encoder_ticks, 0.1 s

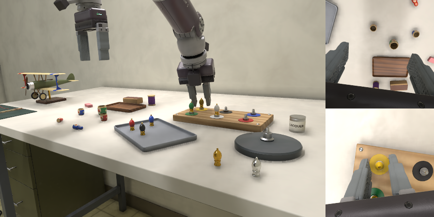R joints -18 80 4 33 0 38 170, 697 16 46, 39 13 -91, 46 -89 7, 30. L joints 6 20 30 81 0 49 -6, 485 234 188, 0 0 -100, 0 100 0, 94. Torso joints 694. Camera 103 -427 188, 68 70 -21, 71 -71 -4
1846,2962,2095,2419,2049,2484,3977,30,2117,2272,2389,2968,2048,2611,1979,94,694

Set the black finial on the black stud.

1845,2959,2094,2421,2048,2487,3978,36,2117,2271,2390,2969,2048,2610,1979,94,694
